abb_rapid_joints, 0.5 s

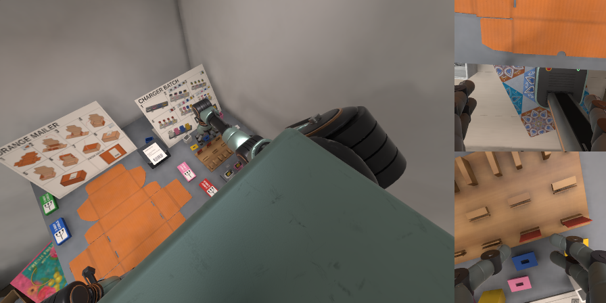R joints 25 10 62 10 -87 -80, 542 -324 66, 0 0 -100, 26 97 0, 46, tips 0 -32 146, 12 31 147, -12 31 146. L joints -30 15 134 13 -102 100, 250 269 141, 0 0 -100, 0 -100 0, 126, tips 0 75 145, 12 -74 147, -12 -74 147. Torso joints 869. Base. Camera 99 -46 816, 36 -35 -86, -69 -72 0
T_ROB_R: MoveAbsJ [24.6,10.2,62.2,9.5,-87.0,-79.8], vmax, fine, tool0;
T_ROB_R: g_MoveTo 46.3;
T_ROB_R: Set_thumb [0.0,-32.3,145.6];
T_ROB_R: Set_index [11.5,30.9,147.0];
T_ROB_R: Set_middle [-11.5,31.4,146.5];
T_ROB_L: MoveAbsJ [-30.3,14.7,133.5,12.9,-102.1,100.2], vmax, fine, tool0;
T_ROB_L: g_MoveTo 126.1;
T_ROB_L: Set_thumb [0.0,75.1,145.4];
T_ROB_L: Set_index [11.5,-74.1,146.5];
T_ROB_L: Set_middle [-11.5,-74.1,146.5];
Set_torso [869.3];
Set_base [0.0,0.0,0.0];

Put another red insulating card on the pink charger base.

T_ROB_R: MoveAbsJ [25.2,9.6,57.4,8.7,-82.7,-80.2], vmax, fine, tool0;
T_ROB_R: g_MoveTo 27.9;
T_ROB_R: Set_thumb [0.0,-24.1,145.0];
T_ROB_R: Set_index [11.5,20.4,146.7];
T_ROB_R: Set_middle [-11.5,21.6,146.4];
